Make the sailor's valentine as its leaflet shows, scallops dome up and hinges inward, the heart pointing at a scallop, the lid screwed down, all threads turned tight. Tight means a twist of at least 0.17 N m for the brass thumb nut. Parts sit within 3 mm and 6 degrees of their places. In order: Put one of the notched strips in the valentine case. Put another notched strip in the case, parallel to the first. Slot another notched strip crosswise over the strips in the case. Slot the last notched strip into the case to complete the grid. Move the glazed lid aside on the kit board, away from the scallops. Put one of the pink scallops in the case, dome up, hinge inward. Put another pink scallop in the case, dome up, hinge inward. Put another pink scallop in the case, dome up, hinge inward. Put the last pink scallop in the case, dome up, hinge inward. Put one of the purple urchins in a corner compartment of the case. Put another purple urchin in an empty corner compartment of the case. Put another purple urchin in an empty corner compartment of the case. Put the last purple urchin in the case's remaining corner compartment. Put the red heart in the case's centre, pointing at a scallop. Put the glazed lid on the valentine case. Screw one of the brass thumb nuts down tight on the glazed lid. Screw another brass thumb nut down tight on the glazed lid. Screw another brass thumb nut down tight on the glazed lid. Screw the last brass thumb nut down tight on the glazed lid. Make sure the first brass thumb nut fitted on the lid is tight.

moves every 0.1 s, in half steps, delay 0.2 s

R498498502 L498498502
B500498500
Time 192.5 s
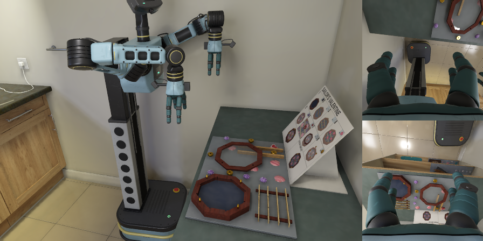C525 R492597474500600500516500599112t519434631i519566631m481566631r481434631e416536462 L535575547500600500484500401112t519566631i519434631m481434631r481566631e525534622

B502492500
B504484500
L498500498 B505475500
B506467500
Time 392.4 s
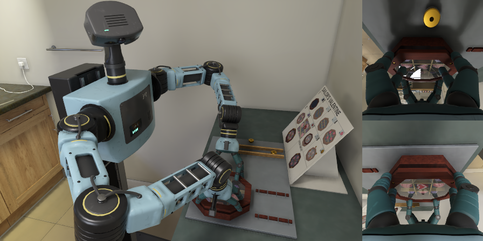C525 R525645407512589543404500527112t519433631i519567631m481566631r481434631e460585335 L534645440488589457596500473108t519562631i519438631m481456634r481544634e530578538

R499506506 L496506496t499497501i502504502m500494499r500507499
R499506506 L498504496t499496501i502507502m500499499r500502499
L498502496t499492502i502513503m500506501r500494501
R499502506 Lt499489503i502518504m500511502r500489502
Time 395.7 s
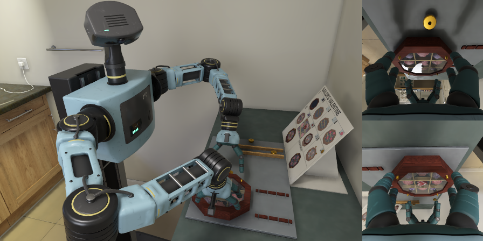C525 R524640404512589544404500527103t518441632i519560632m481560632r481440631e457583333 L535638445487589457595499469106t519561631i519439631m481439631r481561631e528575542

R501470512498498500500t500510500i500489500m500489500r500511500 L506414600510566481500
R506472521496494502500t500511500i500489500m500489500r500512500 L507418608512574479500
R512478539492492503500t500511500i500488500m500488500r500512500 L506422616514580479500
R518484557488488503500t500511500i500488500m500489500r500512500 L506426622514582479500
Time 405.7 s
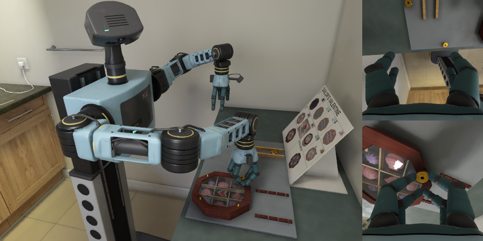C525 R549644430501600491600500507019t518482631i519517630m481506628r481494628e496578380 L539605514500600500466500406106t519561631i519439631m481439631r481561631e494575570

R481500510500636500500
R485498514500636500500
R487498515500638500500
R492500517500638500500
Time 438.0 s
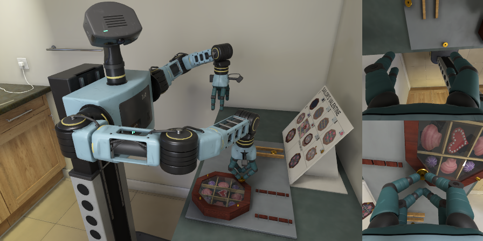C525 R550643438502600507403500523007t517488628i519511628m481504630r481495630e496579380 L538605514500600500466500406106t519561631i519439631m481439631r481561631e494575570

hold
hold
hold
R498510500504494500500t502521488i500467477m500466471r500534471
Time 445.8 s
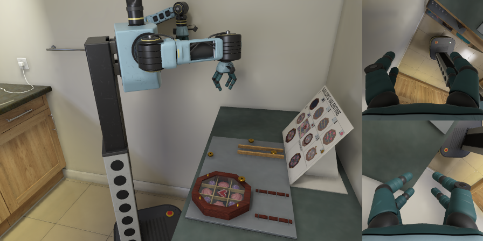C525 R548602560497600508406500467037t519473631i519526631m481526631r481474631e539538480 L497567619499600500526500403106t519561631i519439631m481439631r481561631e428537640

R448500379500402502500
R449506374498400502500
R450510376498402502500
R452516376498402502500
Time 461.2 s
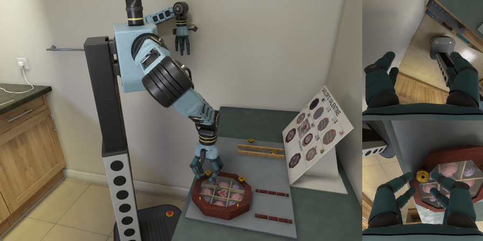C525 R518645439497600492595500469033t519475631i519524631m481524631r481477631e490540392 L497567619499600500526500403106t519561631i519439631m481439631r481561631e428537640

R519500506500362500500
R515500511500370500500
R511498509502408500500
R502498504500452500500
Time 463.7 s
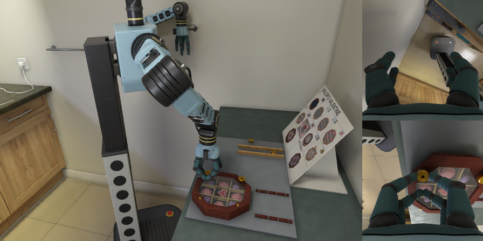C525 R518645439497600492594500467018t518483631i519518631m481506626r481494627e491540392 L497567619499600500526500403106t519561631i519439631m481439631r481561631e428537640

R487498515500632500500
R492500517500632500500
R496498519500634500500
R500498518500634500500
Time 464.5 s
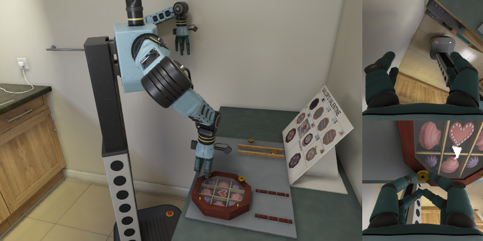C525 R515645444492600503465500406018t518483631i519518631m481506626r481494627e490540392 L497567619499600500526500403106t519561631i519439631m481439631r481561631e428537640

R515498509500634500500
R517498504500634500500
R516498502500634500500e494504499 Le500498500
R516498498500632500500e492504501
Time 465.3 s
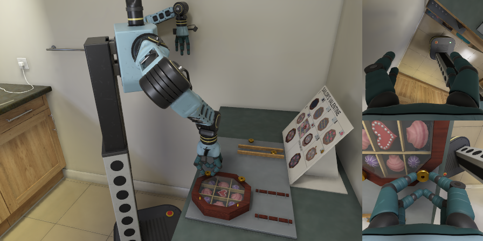C525 R521645447503600508407500537018t518483631i519518631m481506626r481494627e489541392 L497567619499600500526500403106t519561631i519439631m481439631r481561631e428536640

R506498483500634498500
R502498482500632500500
R500498482500626500500
R499498488500588500500
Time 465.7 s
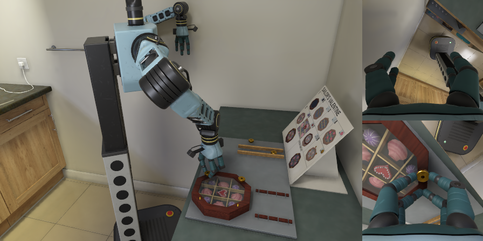C525 R523645444508600503461500592018t518483631i519518631m481506626r481494627e489541392 L497567619499600500526500403106t519561631i519439631m481439631r481561631e428536640

R497498494500546500500
hold
hold
hold
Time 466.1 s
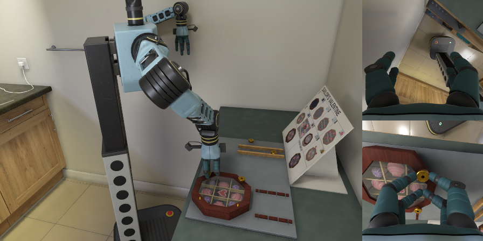C525 R524645442508600499518500598018t518483631i519518631m481506626r481494627e489541392 L497567619499600500526500403106t519561631i519439631m481439631r481561631e428536640

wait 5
R498496502500498500500t500508498i500487496m500495498r500505498
R498496504500486500500t500499500i500499500m500501500r500501500
R497498508500448500500t500498500i500502500m500502500r500498500
R495498515500406500500t500497500i500504500m500504500r500496500
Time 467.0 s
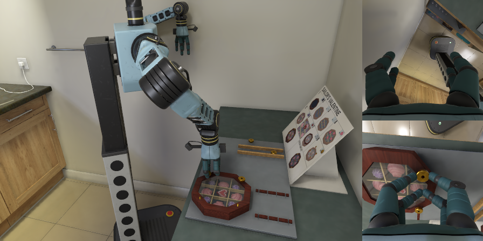C525 R524645442508600499518500598019t518483631i519518631m481506627r481494627e489541392 L497567619499600500526500403106t519561631i519439631m481439631r481561631e428536640

R494498519500376500500t500495499i500506499m500509501r500490501
R492498519500366500500t500494500m500512503r500487503
R488500517500362498500t500497500i500502500m500511503r500488503
R485500514500362498500m500508503r500492503
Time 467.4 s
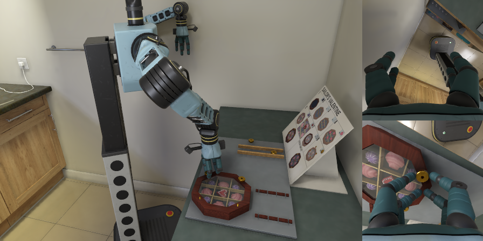C525 R523644444508600502474500597027t518479631i519522631m481511627r481490627e489541392 L497567619500600500526500403106t519561631i519439631m481439631r481561631e428536640

R481500512502362500500m500505502r500495502
R481500508500362500500m500503501r500497501
R478500502500362500500
R478500498500362500500
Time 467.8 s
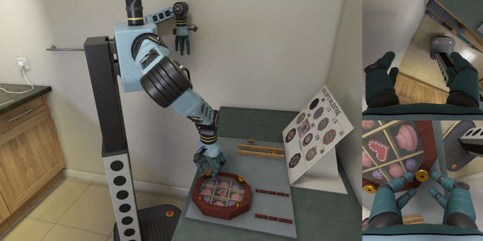C525 R521644447504600507412500547033t518475631i519524631m481522631r481478631e490540392 L497567619499600500526500403106t519561631i519439631m481439631r481561631e428536640

R480498496500362500500m500501500r500499500
R479498492502362500500
R481498488502362500500
R484500483500362500500
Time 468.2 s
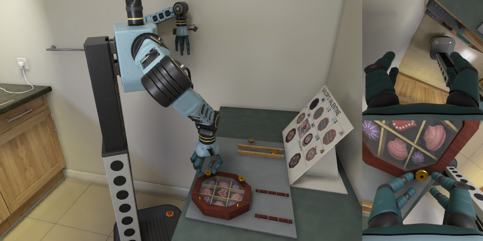C525 R517644447497600508406500467032t518476631i519524631m481523631r481477631e490540392 L497567619500600500526500403106t519561631i519439631m481439631r481561631e428536640

R488500481500362500500e498504500
R492500481500360500500e498504500
R496500480500362500500e496502502
R500498480500362500500
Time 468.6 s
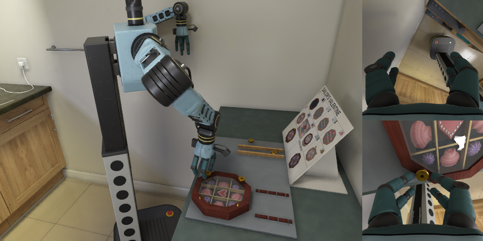C525 R515644444492600503461500408032t518476631i519524631m481524631r481476631e490540392 L497567619500600500526500403106t519561631i519439631m481439631r481561631e428536640

R504500480500362500500
R506500481500362500500
R511500485500362500500
R515498488500362500500
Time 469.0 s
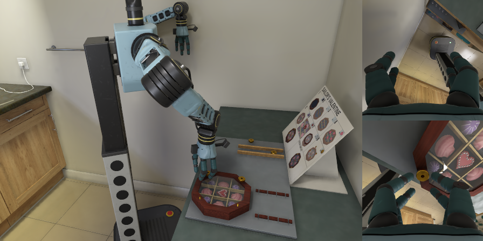C525 R515644441492600496542500409032t518476631i519524631m481524631r481476631e490540392 L497567619500600500526500403106t519561631i519439631m481439631r481561631e428536640

R517500490500362500500
R520500494502362500500
R518500498500362500500
R518498502500362500500
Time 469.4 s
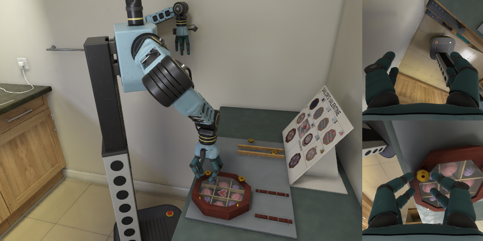C525 R518644439497600492595500469032t518476631i519524631m481524631r481476631e491540392 L497567619499600500526500403106t519561631i519439631m481439631r481561631e428536640

R517498508500362500500
R515498511500370500500
R509500507500408500500
R502500504500452500500
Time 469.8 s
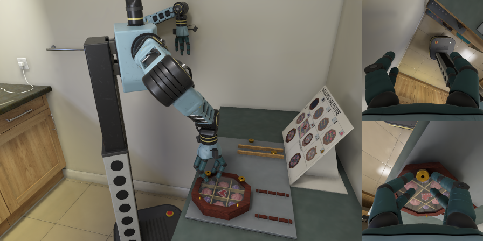C525 R521644439504600492587500549032t518476631i519524631m481524631r481476631e491540392 L497567619500600500526500403106t519561631i519439631m481439631r481561631e428536640

hold
hold
hold
hold
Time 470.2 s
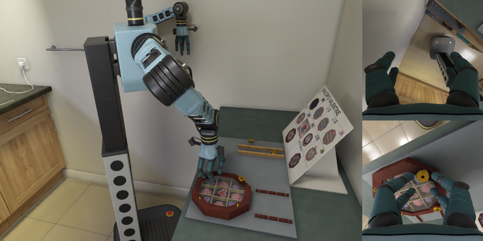C525 R523644440506600495560500580032t518476631i519524631m481524631r481476631e491539392 L497567619499600500526500403106t519561631i519439631m481439631r481561631e428536640

hold
hold
R500500498
hold
hold
R498500500
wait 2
R498500500500502500500t500510500i500494500m500490500r500505500
R498500500500504500500
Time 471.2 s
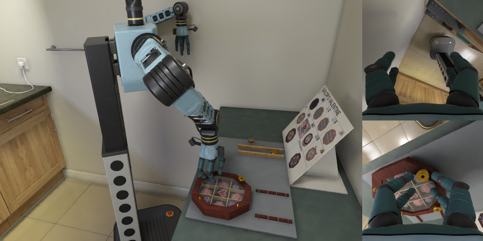C525 R523645440506600494560500580032t518476631i519524631m481524631r481476631e491540392 L497567619500600500526500403106t519561631i519439631m481439631r481561631e428536640

R498498498500506500500t500505500i500494500m500495500r500505500
R496498500500506500500t500499500i500494500m500496500r500505500
R498498500500510498500i500499499m500498500r500505500
R496500498500516500500t500504499i500495498m500497499r500503499
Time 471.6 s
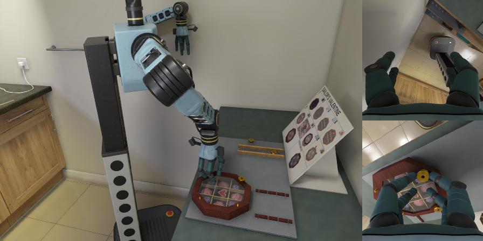C525 R523645440506600494562501578022t518482632i519520632m481516631r481481631e491540392 L497567619500600500526500403106t519561631i519439631m481439631r481561631e428536640

R494500497500530500500t500511496i500487495m500489495r500510496
R491500495500548500500t500516494i500479492m500482492r500517492
R487500493500580500500t500516494i500476490m500482491r500518492
R483498492500608500500m500488494
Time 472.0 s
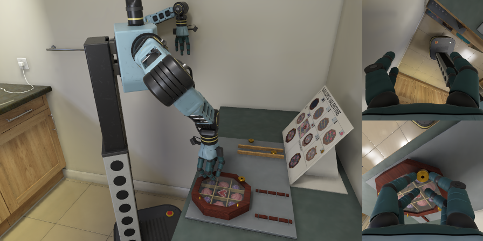C525 R522645440506600493571501570019t518483631i519518631m481509629r481489629e491540392 L497567619499600500526500403106t519561631i519439631m481439631r481561631e428536640

R479498494500628500500r500511495
R478498496500636500500
R478498502500638500500
R478498504500640500500
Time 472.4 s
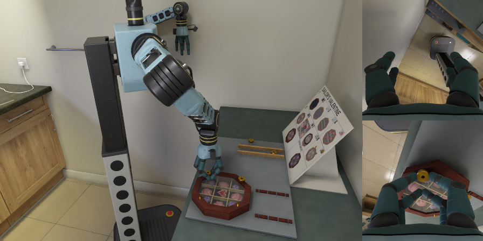C525 R520645438501600492599500514018t518484631i519518631m481504627r481493627e491540392 L497567619499600500526500403106t519561631i519439631m481439631r481561631e428536640

R481498510498638500500
R481498512498638500500
R485498516500638500500
R488498517500640500500
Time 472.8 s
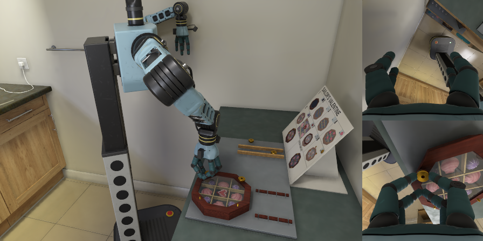C525 R516645440494600493577500436018t518484631i519518631m481504627r481493627e491540392 L497567619500600500526500403106t519561631i519439631m481439631r481561631e428536640

R492498519500640500500
R496498519500638500500
R500498520500638500500
R504498518500638500500
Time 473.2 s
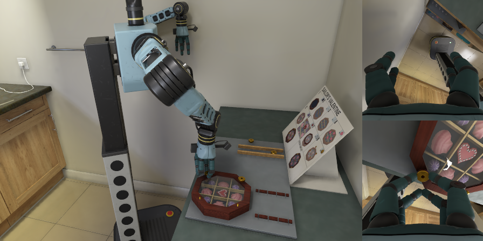C525 R514645443491600499505500400018t518484631i519518631m481504627r481493627e491539392 L497567619499600500526500403106t519561631i519439631m481439631r481561631e428536640

R510498517500638500500
R512498515500638500500e494504499 Le500498500
R515498513500640498500
R517498508500640498500
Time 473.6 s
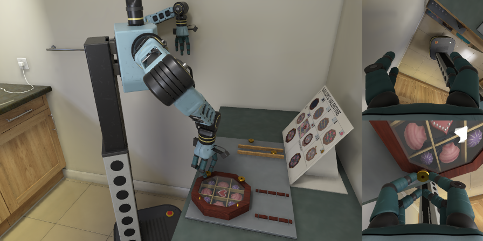C525 R516645446493600506430500429018t518483631i519518631m481504627r481493627e491539392 L497567619499600500526500403106t519561631i519439631m481439631r481561631e428536640

R517498504500638500500
R518498500500638500500
R518498496500638500500
R515498492500640500500
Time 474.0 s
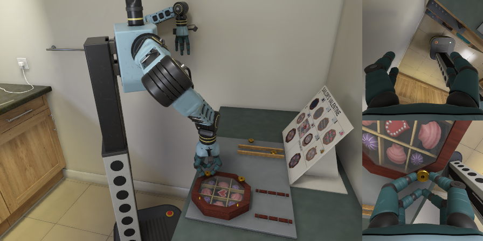C525 R519645447500600509400500504018t518483631i519518631m481504627r481493627e490540392 L497567619499600500526500403106t519561631i519439631m481439631r481561631e428536640

R513498489500638500500
R511498485500638500500
R508498483498638500500
R504498483498632500500
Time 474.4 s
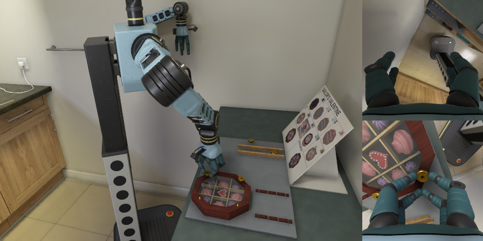C525 R522645446507600506435500576018t518483631i519518631m481504627r481493627e490540392 L497567619499600500526500403106t519561631i519439631m481439631r481561631e428536640

R503498488500594500500
R499498494500550500500
hold
hold
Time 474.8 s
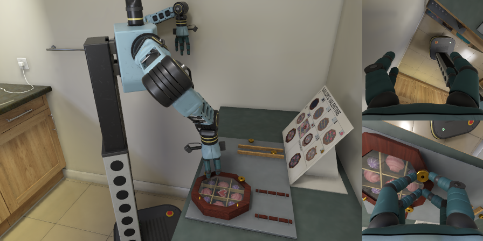C525 R523645443509600500499500600018t518483631i519518631m481504627r481493627e491540392 L497567619500600500526500403106t519561631i519439631m481439631r481561631e428536640

hold
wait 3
R498498500500496500500t500510497i500485495m500493497r500507497
R498498502500486500500t500502499i500497499m500499499r500501499
R497498508500448500500t500498500i500502500m500502500r500498500
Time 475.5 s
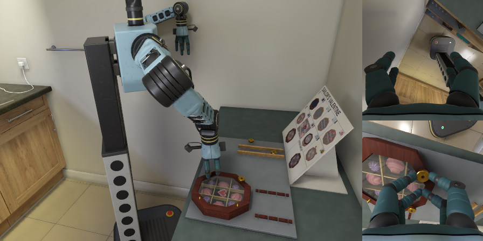C525 R523645443508600500502500600018t518483631i519518631m481504627r481493627e491540392 L497567619500600500526500403106t519561631i519439631m481439631r481561631e428536640

R495498513500408500500t500496500i500503500m500504500r500496500
R492498517500380500500t500493500i500507499m500511501r500491501
R487500515500370500500t500493499m500513502r500489502
R487500515502366500500t500497500i500503500m500512503r500489503
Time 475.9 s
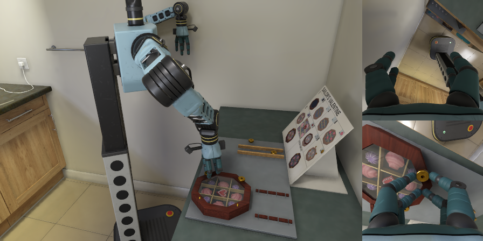C525 R523645444508600502477500597024t518480631i519520632m481507627r481491628e491540392 L497567619500600500526500403106t519561631i519439631m481439631r481561631e428536640

R483500512502366500500m500509502r500492502
R481498508502366500500t500501500i500499500m500506502e494502499 Le500498500
R478498504500366500500r500497501
R478498502500366498500
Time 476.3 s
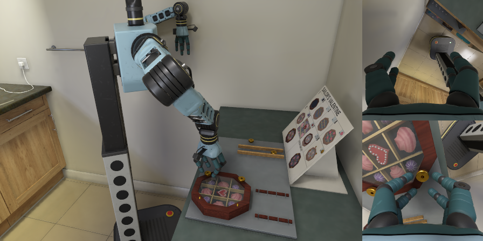C525 R521645447504600507415500552034t518475631i519525631m481520630r481479630e491539392 L497567619499600500526500403106t519561631i519439631m481439631r481561631e428536640

R478500498500366500500
R479500494500366500500
R481500490500366500500
R484500485502366500500
